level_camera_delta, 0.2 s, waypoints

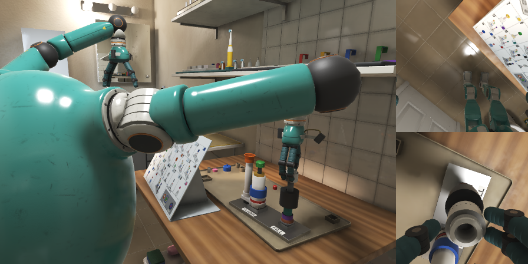R 283 271 712, 1 100 -1, -60 0 -80, 43, tips 0 -31 146, 12 30 147, -12 29 147. L -326 21 1073, 0 100 0, 93 0 -37, 126, tips 0 75 145, 12 -74 147, -12 -74 147. Base. Camera 463, 0 21 98, 100 -1 0

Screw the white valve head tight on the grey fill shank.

R500500500500495500501t500500500i500500500m500500500 L500500500 B500500500
